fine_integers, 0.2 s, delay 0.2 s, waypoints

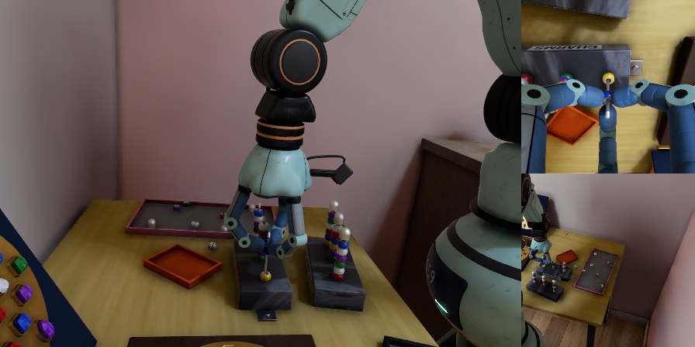R 354 127 898, 0 0 -100, 32 95 -1, 10, tips 0 -13 132, 11 6 132, -11 6 132. Base. Camera 344 601 1150, 6 -95 -29, -99 -9 9
35384,12709,89768,-5149,-30973,77,977,0,-1319,13198,1093,610,13188,-1139,618,13236,0,0,0

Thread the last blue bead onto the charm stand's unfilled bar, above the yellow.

35352,12743,86690,-5160,-30986,66,770,0,-1244,13223,995,608,13187,-1059,627,13243,-16,19,-3
